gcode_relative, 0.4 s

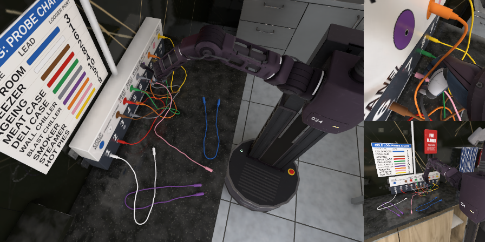R 120 -730 52, 31 -35 -88, -95 -15 -28, 2, tips 15 28 90, 16 47 91, 6 38 53, -9 36 47, -18 35 43. Base. Camera 676 -266 903, -43 -25 -87, -45 89 -3

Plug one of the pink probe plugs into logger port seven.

G91 G1 X0.3 Y-2.7 Z-0.6 A0.0 B0.0 C0.0 S0.0
